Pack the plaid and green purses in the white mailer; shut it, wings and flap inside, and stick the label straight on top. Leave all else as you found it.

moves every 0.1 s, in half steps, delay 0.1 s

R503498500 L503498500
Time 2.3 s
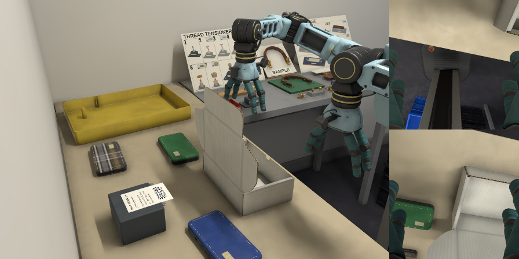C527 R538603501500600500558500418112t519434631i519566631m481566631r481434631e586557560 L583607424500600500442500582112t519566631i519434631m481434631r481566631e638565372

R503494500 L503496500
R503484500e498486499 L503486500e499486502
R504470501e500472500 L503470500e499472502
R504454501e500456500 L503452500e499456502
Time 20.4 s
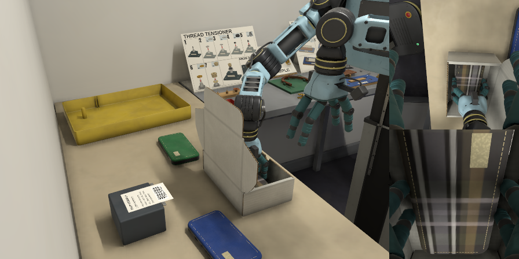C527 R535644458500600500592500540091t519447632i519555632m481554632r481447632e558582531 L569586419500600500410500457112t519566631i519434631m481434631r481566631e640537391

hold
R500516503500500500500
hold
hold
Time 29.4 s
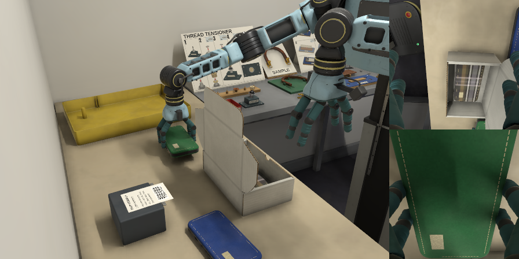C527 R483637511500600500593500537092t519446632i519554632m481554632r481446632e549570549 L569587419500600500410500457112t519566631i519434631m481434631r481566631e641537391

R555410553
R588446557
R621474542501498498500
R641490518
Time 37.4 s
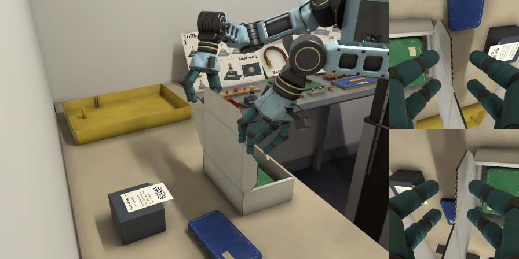C527 R504593487482592465590529531030t519477631i519523631m481523631r481477631e551567568 L534593417462592510416470455031t519524631i519477631m481477631r481523631e631545399

hold
R504498498
hold
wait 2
R503516497 L500516500
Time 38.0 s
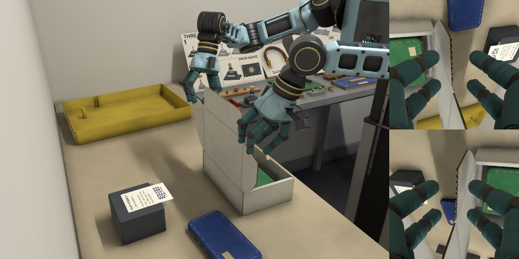C527 R503593486482592465590530531030t519477631i519523631m481523631r481477631e551567567 L534593417462592510416470455031t519524631i519477631m481477631r481523631e631545399

R501534496 L499534502
R501550493 L497548503
R501554493 L497554503
R504556493 L499556504
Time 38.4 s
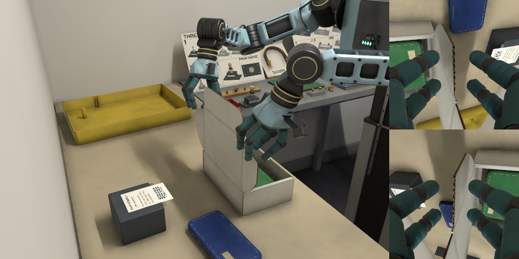C527 R503600485482592465591529531030t519477631i519523631m481523631r481477631e552569567 L533600418462592510416470455031t519524631i519477631m481477631r481523631e630548400

R505552494 L499554504
R505538497 L502538504
R504520498
hold
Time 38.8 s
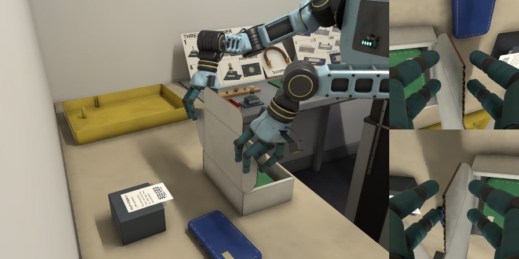C527 R503607485482592465591529531030t519477631i519523631m481523631r481477631e553571567 L532607418462592510416470455031t519524631i519477631m481477631r481523631e629551401

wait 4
R503496500
L504498498
hold
hold
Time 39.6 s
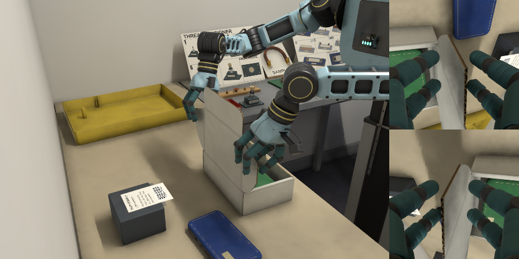C527 R503607484482592465590530531030t519477631i519523631m481523631r481477631e554571567 L532607418462592510416470455031t519524631i519477631m481477631r481523631e629551401

hold
Rt500504500i500495500m500494500r500506500 Lt500495500i500505500m500505500r500495500
R504498501
Rt500504500i500495500m500494500r500506500 Lt500495500i500506500m500506500r500494500
Rt500504500i500495500m500494500r500506500 Lt500495500i500506500m500506500r500494500
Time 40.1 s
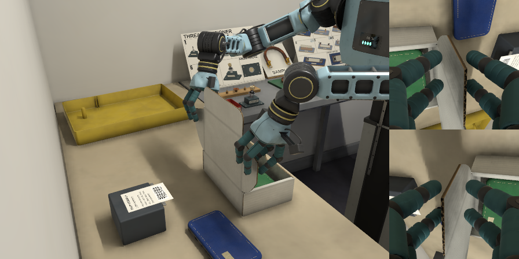C527 R503607485482592465590530531023t519480631i519519631m481519631r481481631e554571567 L532607418462592510416470455023t519519631i519481631m481481631r481520631e629551401

Rt500504500i500495500m500494500r500506500 Lt500495500i500506500m500506500r500495500
Rt500504500i500495500m500494500r500506500 Lt500495500i500506500m500506500r500495500
Rt500504500i500495500m500494500r500506500 Lt500495500i500506500m500506500r500494500
Rt500504500i500495500m500494500r500506500 Lt500495500i500506500m500506500r500495500
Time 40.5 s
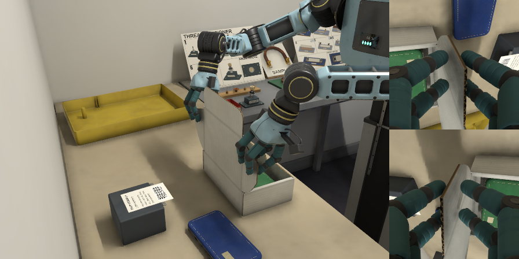C527 R503607485482592465590530531013t519485631i519514631m481512631r481488631e554571568 L532607418462592510416470455011t519514631i519487631m481487631r481514631e629551401

Rt500504500i500495500m500494500r500506500 Lt500495500i500506500m500506500r500494500
Rt500504500i500495500m500494500r500506500 Lt500495500i500506500m500506500r500494500
Rt500504500i500495500m500499499r500501499 Lt500494500i500501500m500501500r500494500
Rt500504500i500495500 Lt500492496i500513494m500513494r500488494
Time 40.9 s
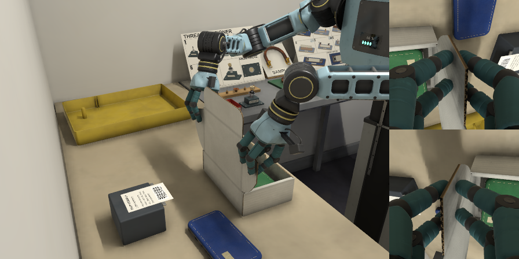C527 R503607485482592465590530531002t519490631i519508631m481508632r481491633e554571568 L532607418462592510416470455001t519509632i519492632m481492632r481509632e629551401

Rt500501500i500498499m500496498r500505498 Lt500484491i500525485m500525485r500476485
Rt500508496i500487493m500483492r500518492 Lt500479486i500535475m500534475r500468476
Rt500516491i500475485m500471484r500529484 Lt500480487i500533476m500533476r500469477
Rt500521487i500468477m500465476r500535476 Li500532477m500532477r500469478
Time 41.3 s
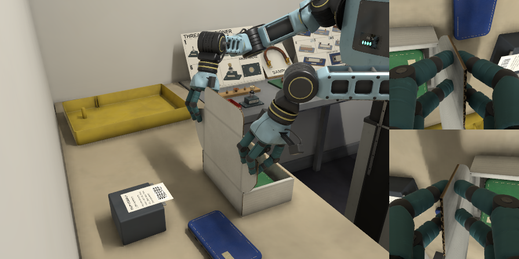C527 R503607485482592465591529531000t519491631i519507631m481507631r481493631e554571568 L532607418462592510416470455000t519507630i519493631m481494631r481507631e629551401

R504498501500504500500i500469478 L504496501500496500500i500531478m500531478
R510498500500522497500m500467477 L509498505503478497500
R516498503501542493500t500519489i500470479 L514498509505458494500
R522498502503556487500 L518498512509442489500
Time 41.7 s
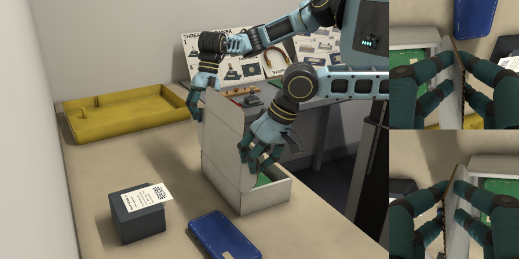C527 R504607485480592467593528522000t519492630i519505630m481506631r481493631e554572568 L533607418463592508420472447000t519507630i519494631m481494631r481507631e629551401

R523498501503564484500e500518474 L519498515510436488500
R524498499501566480500 L517498517514434486500
R524498496501566477500 L516498516517434486500
R524498496498564475500 L514498517520436485500
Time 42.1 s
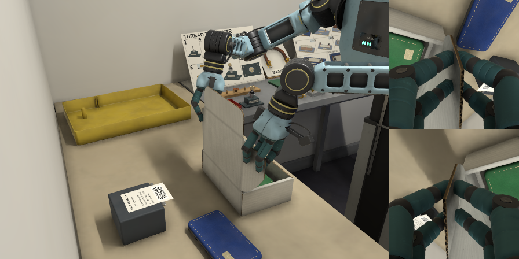C527 R507607485480595475598518488000t519492630i519505630m481506631r481493631e554574564 L535607421468595502442482420000t519507630i519494630m481494631r481506631e628550402

R524498493496564473500 L513498519521436487500
R524498493490564474500 L513498519526436490500
R525498492485564474500 L513498521529436493500
R526500490481562476500 L512500523530438499500
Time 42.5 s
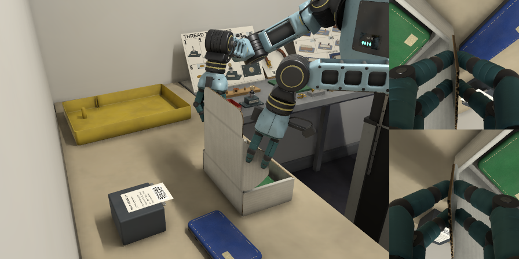C527 R511607484485596477589503454000t519493630i519505630m481507631r481494631e554577561 L537607424473596504473497404000t519506629i519494630m481493631r481506630e627551404

R526500490478562479500 L512500523532438503500
R528502492473562483500 L512502523531440510500t500482490r500471479
R529504490469560487500 L514502524533440514500
R530504491465556492500m500465475r500533477 L515504526530444520500e540518468
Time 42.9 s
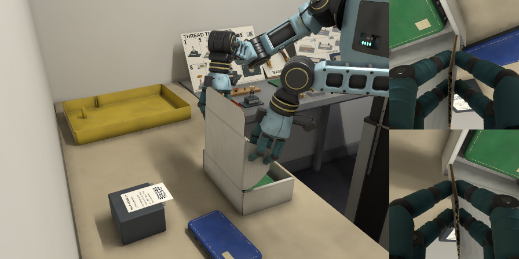C527 R514608483485594469567487427000t519493629i519506630m481507632r481494631e558581563 L538608427467594510507513401000t519506629i519494631m481493631r481505630e631553401

R533506491463552498500 L518506525528448526500e546522466
R535512495459544505500e559540548 L521510525522456533500i500532477m500533476r500472480
R537516499459534515500i500469478r500532478 L526514524518466541500
R537520505460520524500 L531520523511480546500
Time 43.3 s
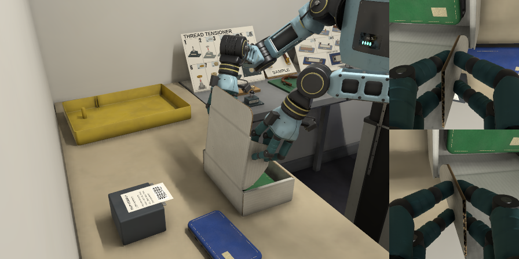C527 R518609482476587457548473417000t519494629i519506631m481507632r481495631e563585569 L540609430453587511528527408000t519505629i519493631m481493631r481505629e636556396

R539524509462504531500t500517491i500468476m500465475 L536522519506496549500
R537528515467486537500 L538526516496514549500
R533530520474472541500 L539528512487526547500
R526522516485474534500 L529522509488526534500t500484492r500473482
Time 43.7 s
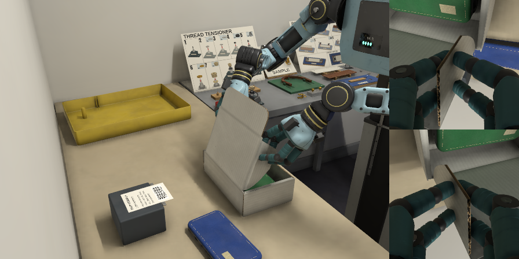C527 R523613484461570440554465423000t518494628i519507631m481508632r481495630e579588584 L545613433430570512519535408000t519505628i519493631m481493631r481505629e651564390

hold
hold
Rt500516492m500464474r500531479 L502502501499504504500
R504502498
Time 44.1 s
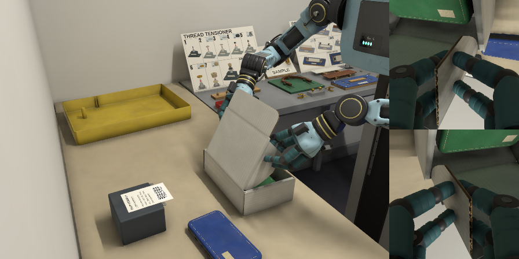C527 R525614485459565436562468428000t518494628i519507631m481508632r481495630e582586588 L547614433425565514510533406000t519505628i519493631m481493631r481505629e655566389

hold
hold
Lt500492497i500519490m500519490r500485493
Lt500499500i500499500m500501500r500501500
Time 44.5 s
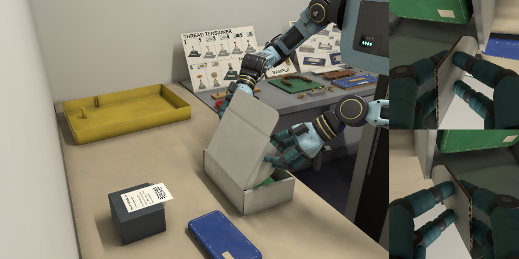C527 R525614485459564436562468428000t518494628i519507631m481508632r481495630e582586588 L547614433425564514510532406000t519505629i519492631m481492631r481505629e655567389

Rt500515493m500464473r500530480 Lt500502500i500498500m500498500r500502500
Lt500504500i500496499m500496499r500504500
L502500501t500507501i500494499m500492499r500506501
Lt500509501i500494499m500493499r500507501
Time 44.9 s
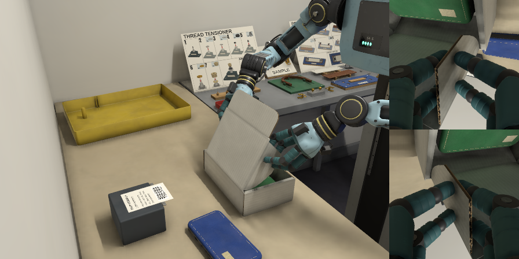C527 R525614485459565436562468428000t518494628i519507631m481508632r481495630e582586588 L547614434424564515509533406006t519509629i519488631m481488631r481510630e655567389

Lt500510502i500496500m500496500r500508501
Lt500508502i500499500r500506501
L508510499497502503500t500506502r500502501e509516505
L520526501494506508500t500503501r500499500e526536509
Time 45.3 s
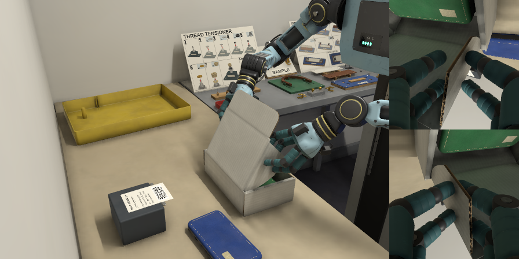C527 R525615485459565436562468428000t518494628i519507631m481508632r481495630e582586588 L547614434425564515509532406020t519520631i519484631m481484631r481517631e655567389

Ri500467475m500463472r500529481 L532544503489510514500t500499500e544552513
L539554503486512517500t500495499e553560518
L536548504487510515500r500499500e548552517
L524532502
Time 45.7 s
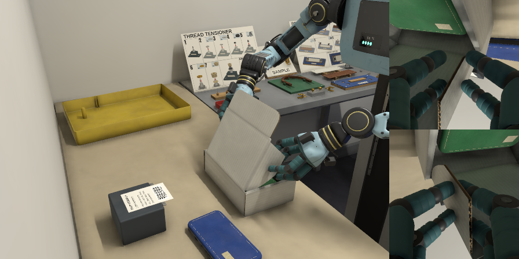C527 R525615485459565436562468429000t518494628i519507631m481508632r481495630e582586588 L551621434421560515502527404018t519518631i519484631m481484631r481516631e661573391

Lt500498500
hold
hold
hold
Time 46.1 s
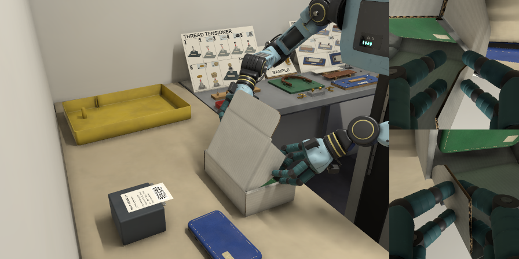C527 R525615485459565436562468429000t518494628i519507631m481508632r481495630e582586588 L553624434420558515499525403015t519516631i519484631m481484631r481515631e665577392

Lt500492500i500507500m500513495r500487495
Rt500514494i500467474m500462471r500529482
Lt500494500m500513495r500488495
Lm500512494r500488494
Li500502500
